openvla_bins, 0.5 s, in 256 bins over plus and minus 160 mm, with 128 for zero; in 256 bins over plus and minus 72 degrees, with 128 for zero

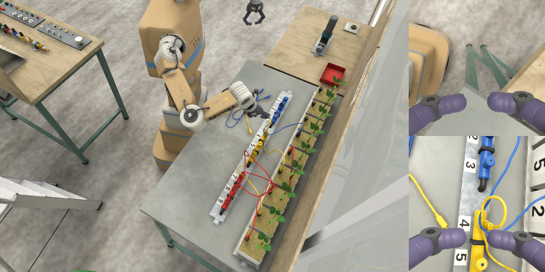R 262 -93 1316, 44 26 86, 84 22 -49, 18, tips 0 -17 130, 0 17 130. L 289 -660 1633, 6 53 85, 98 -17 3, 18, tips 0 18 130, 0 -17 131. Base. Camera 2083, 0 -52 -85

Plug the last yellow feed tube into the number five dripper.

114 145 192 96 75 103 35 128 128 128 128 128 128 128 127 129 128 128 128 36 128 128 128 128 128 128 128 128 128
